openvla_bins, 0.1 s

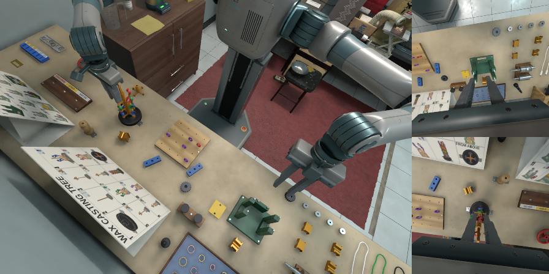R -356 -156 791, -11 43 89, -81 -56 18, 21. L 237 152 608, -27 62 74, 81 56 -18, 35. Base. Camera 1696, 12 -46 -88

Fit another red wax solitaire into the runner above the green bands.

128 129 130 128 128 128 0 128 128 128 128 128 128 69 128 128 128
